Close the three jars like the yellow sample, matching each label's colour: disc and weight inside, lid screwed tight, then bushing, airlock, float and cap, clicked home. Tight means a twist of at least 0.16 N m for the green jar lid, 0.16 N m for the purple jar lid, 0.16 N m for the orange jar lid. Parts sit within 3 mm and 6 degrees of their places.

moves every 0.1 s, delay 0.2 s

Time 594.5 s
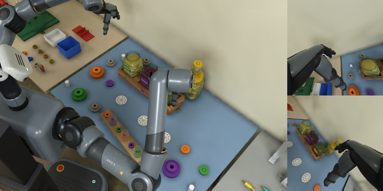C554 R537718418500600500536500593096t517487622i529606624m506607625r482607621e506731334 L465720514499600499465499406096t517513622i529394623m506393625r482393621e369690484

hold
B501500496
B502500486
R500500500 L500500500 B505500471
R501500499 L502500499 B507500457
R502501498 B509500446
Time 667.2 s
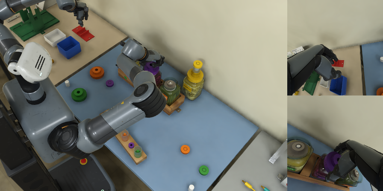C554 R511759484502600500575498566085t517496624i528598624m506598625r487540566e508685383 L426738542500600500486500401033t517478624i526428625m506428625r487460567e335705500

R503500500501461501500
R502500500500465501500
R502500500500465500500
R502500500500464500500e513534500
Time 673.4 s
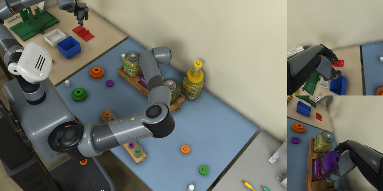C554 R513759484500600502474498597086t517495624i528598624m506598624r487540566e517699372 L426738542500600500486500401033t517478624i526428625m506428625r487460567e335705500

R501500501500445500500
R500500501500457500500t500504500i499493500m500495500
R499500500500479500500t500504500i500499501m500495500
R500500499500507499500t500504500m500495500
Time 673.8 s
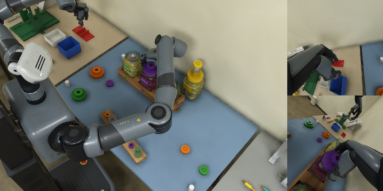C554 R513759484498600502411497546077t517500624i528593624m506594624r487540566e515716392 L426738542500600500486500401033t517478624i526428625m506428625r487460567e335705500

R501500498499535499500t500504500m500495500e513489462
R500500497499549499500t501500500m500499500
R499500498499551499500t501505500i500497500m500496500r500500499e507474454
R498500499500548500500t501511500i500493500m500492499r500500497e500466465
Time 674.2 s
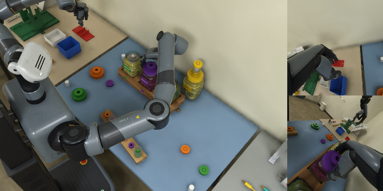C554 R513760484499600501418498557072t517503624i528593625m506591624r487540566e517715386 L426738543500600500486500401033t517478624i526428625m506428625r487460567e335705500

R499501500501544500500t500516500i499492500m500490499
R499500500501540500500r500500497
R499500500501539500500t501517500i499492501m500490500r500500497
R498500501500538499500r500500497e491476502
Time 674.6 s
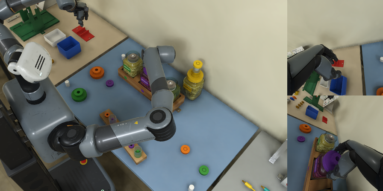C554 R513760484500600501476499597070t517504624i528591625m506590624r487540564e518702371 L426738542500600500486500401033t517478624i526428625m506428625r487460567e335705501

R498500501500538500500r500500497
R498500501500541500500
R497500502500548500500i500493500m500491499r500501497e491491526
R497500503500553500500
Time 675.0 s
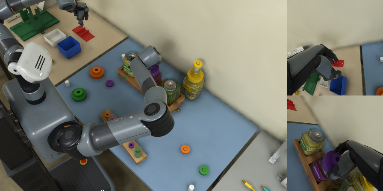C554 R512760483501600501540499592069t516504624i528590625m506589625r487540560e514692373 L426738542500600500486500401033t517478624i526428625m506428625r487460567e335705501

R497500504500555499500e482491546 L499500501
R497500505500555499500t503517500r500501499e478494551
R498500505500555500500e476501552 L499501501
R498500505500555500500e474507550
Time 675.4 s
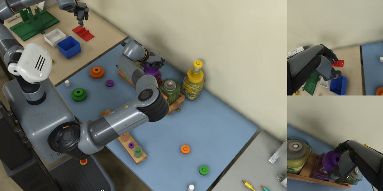C554 R512760484502600501589498546069t515504624i527590625m506589624r487541558e509689385 L426738542500600500485500401033t517478624i526428625m506428625r487460567e335705501

R498500505499555500500e473514548
R498501505499555501500t506518500r500501499e468514547
R499502504499555501500e458509546
R498500503499545501500e459507537
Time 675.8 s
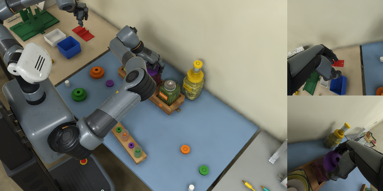C554 R513760484502600499594498465070t513503623i527590625m506590624r487542557e499692406 L426738542500600500485500401033t517478624i526428625m506428625r487460567e335705500

R496499502500524500500 L500500500
Rt507515500m499485499
hold
R494501500
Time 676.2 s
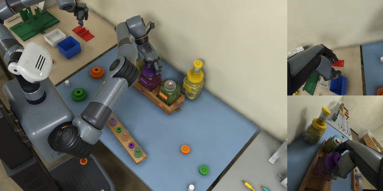C554 R514760486502600498556497417068t517507624i527590625m506594624r486543556e485695420 L426738543500600500486500401033t517478624i526428625m506428625r487460567e335705501

Rt501507500i500497500m500491500
Rt499501500i500499500m500499500
Rt499499500i500501500m500501500
Rt499498500i500502500m500501500
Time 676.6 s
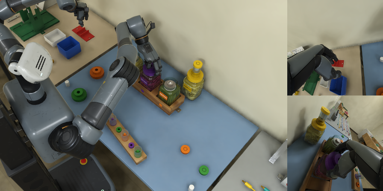C554 R514760485502600498556497417069t518507624i527590625m506594625r486543556e485695420 L426738542500600500486500401033t517478624i526428625m506428625r487460567e335705501

R495501500500500502500t500498500i500502500m500501500
Rt500497500i500502500m500502500
Rt500492500i500505500m500505500r500499503
Rt500492500i500505500m500505500r500499505
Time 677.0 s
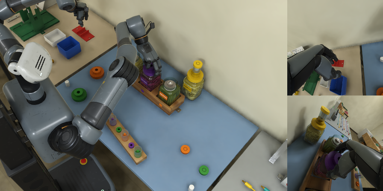C554 R513760486502600498556497417074t517505624i528594625m506597624r486543556e485695420 L426738542500600500486500401033t517478624i526428625m506428625r487460567e335705500

Ri500504500m500502500r500499505
R499500500500494500500i500501500m500498500r500499505
R500500499500473500500t500499500i500498500m500496500r500499505
R500499499500454500500t500503500i500496500r500499505e516468469
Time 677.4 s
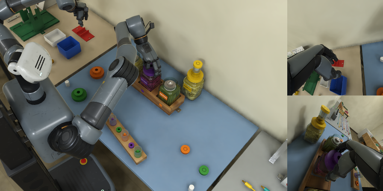C554 R513760486501600498557498418088t517496624i528600625m506602625r487542561e485695420 L426738542500600500486500401033t517478624i526428625m506428625r487460567e335705500

R499499498500447500500i500495500m500501500
R498499497500453500500t500503500i500495500m500502500
R498500498500473501500t499503500i500495500
Rt499503500i500495500
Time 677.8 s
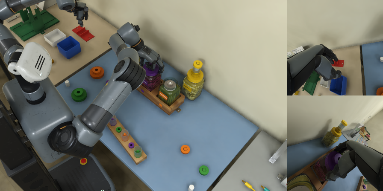C554 R512760485503600499597497478081t517499624i528594625m506600625r487540567e493683405 L426738542500600500486500401033t517478624i526428625m506428625r487460567e335705500

Rt500503500i500501500
Rt500503500i500501500
R499500500500501500500t500503500
R501500499500508500500e494500507
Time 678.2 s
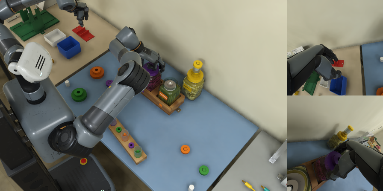C554 R512760485502600499599498485078t517502624i528593625m506601625r487540567e494682403 L426738542500600500486500401033t517478624i526428625m506428625r487460567e335705500

R501500500500528500500t500503500
R501500502500546500500
R500501503500553500500i500497500m500497500
R500502501499551500500t500508500i500494500m500494500r500500497
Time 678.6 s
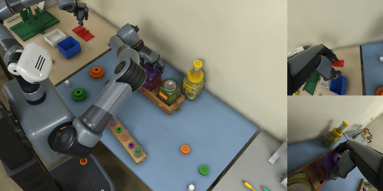C554 R512760485501600499591498458075t517505624i528593625m506601625r487540567e492684408 L426738542500600500486500401033t517478624i526428625m506428625r487460567e335705500

R500501499499544500500t501513500i499490501m500492501
R499501499500538500500r500500497e477531526
R497500499500528500500t502513499i499487501m500492500r500500497e474522522
R497499500500513500500r500500497
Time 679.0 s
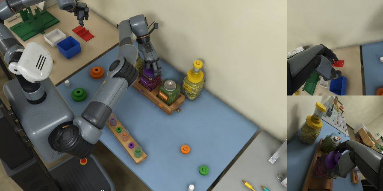C554 R514760486500600498540498408069t516509624i528593624m506597625r487540564e484698422 L426738542500600500486500401033t517478624i526428625m506428625r487460567e335705500

Rt505514499r500500497
R497499501r500500497
L498500500
Rt507513500r500501497e495501503
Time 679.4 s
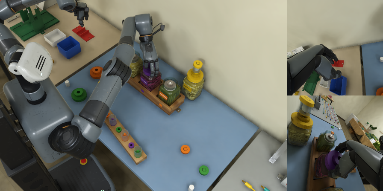C554 R514760485500600498523498403069t513509624i528593624m506597625r487540560e478704427 L427738542500600500485500401033t517478624i526428625m506428625r487460567e335705501

hold
hold
Rr500501499
Rt504509500i499492501m500495500
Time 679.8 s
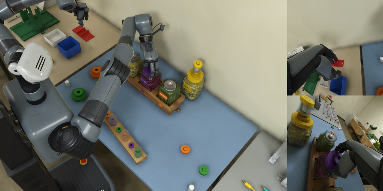C554 R514760485500600498524498403069t514509624i528594624m506597625r487541557e477704428 L426738542500600500485500401033t517478624i526428625m506428625r487460567e335705500

Rt501502500i500498500m500499500
Rt500499500i500501500m500501500r500499501
Rt500498500i500501500m500501500 L500500500
R498500500t500497500i500501500m500501500
Rt500497500m500502500
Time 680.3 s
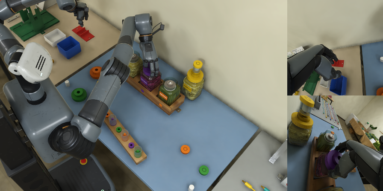C554 R513760486500600498523498403073t515509624i528597624m506599625r487542557e476704428 L426738542500600500486500401033t517478624i526428625m506428625r487460567e335705500

Rt500491500i500503501m500505500r500500502
Rt501490500r500499505
Rt502492500m500501500r500499506
R501499498m500498500r500500506
R502497495t501498500i500498501m500496500r500500504
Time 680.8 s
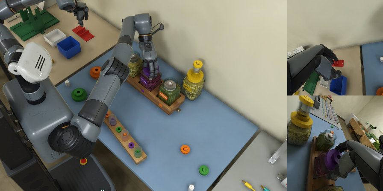C554 R513760486500600498523498403086t515500624i529602625m506604625r487541560e476704428 L426738542500600500486500401033t517478624i526428625m506428625r487460567e335705500

R502496494500493500500i500498500m500496500
R502497497500474500500i500497500m500496500r500500501
R501498499500456500500i500497500r500500501
R499499500500448500500e508453469
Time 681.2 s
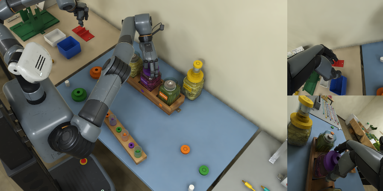C554 R513760484500600498527498404088t516496624i528600625m506600625r487540566e478700426 L426738542500600500486500401033t517478624i526428625m506428625r487460567e335705501

R499499500501446500500
R499500499501446500500e511463463
R499500499500446500500t501502500i500499500m500497500
R499500499500446499500t501504500i500497500m500495500
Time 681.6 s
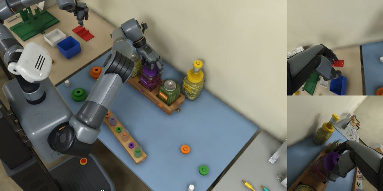C554 R514759484502600498584498446086t516495624i528597625m506598625r487540567e483681413 L426738542500600500486500401033t517478624i526428625m506428625r487460567e335705501

R500500499501451500500m500495500e519486460
R500500499501471500500t500503500i500497500m500495500
R500501500t500503500i500497500m500495500
Rt500503500m500495500 L499500501
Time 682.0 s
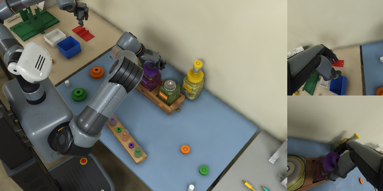C554 R513759484502600500596498528078t517499624i528594625m506593625r487540567e491671394 L426738542500600500486500401033t517478624i526428625m506428625r487460567e335705501

Rt500498500i500498500m500495500
Rt500498500i500497500m500501500
R501500499500506501500m500501500
R500500500500526501500t500499500i500498500
